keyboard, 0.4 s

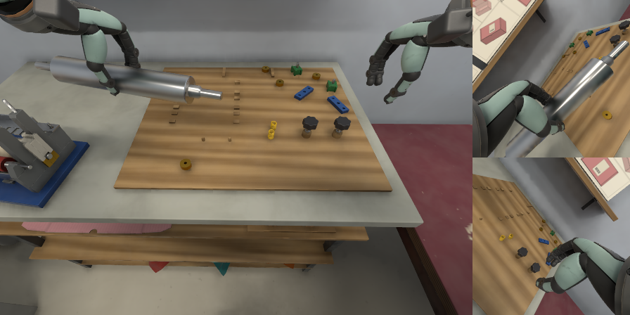R 226 197 296, 0 100 0, -10 0 100, 34, tips 13 16 104, 17 62 105, 4 63 106. L -171 182 297, 0 100 0, -26 0 -97, 32, tips 9 -17 104, 16 -61 105, 4 -61 105. Base. Head 0 34. Camera 400, -1 78 62, 100 1 0

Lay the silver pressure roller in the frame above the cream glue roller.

R> a3 w1 L> a3 f1 w1 x15 B 10 86 2.0
